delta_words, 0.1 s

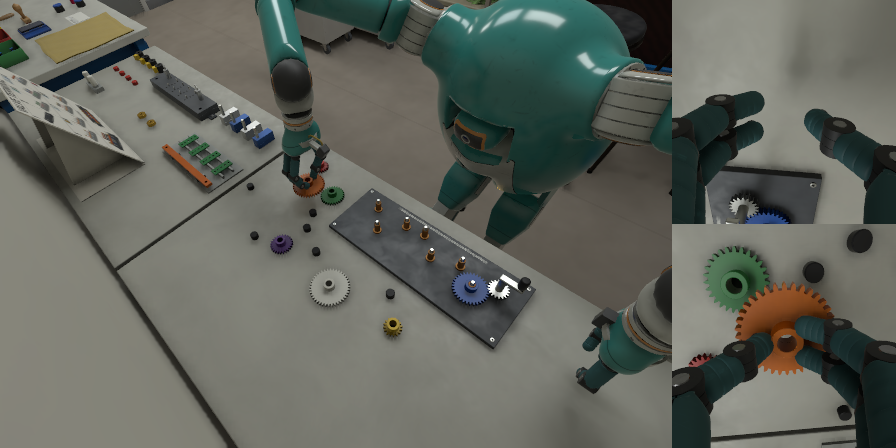R -122 563 570, -4 100 -3, -71 -5 -70, 14, tips 0 -16 145, 12 16 147, -12 15 146. L 323 567 149, 4 100 4, -70 6 -71, 27, tips 0 23 146, 12 -21 147, -12 -22 147. Base. Camera 639, -8 79 61, 99 10 0

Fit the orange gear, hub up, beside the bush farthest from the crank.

R right 41 up 6 near 30 cw 1 close 14t500506498i500494498m500495498 L down 1 open 1t500500500i500499500m500499500 B500500500
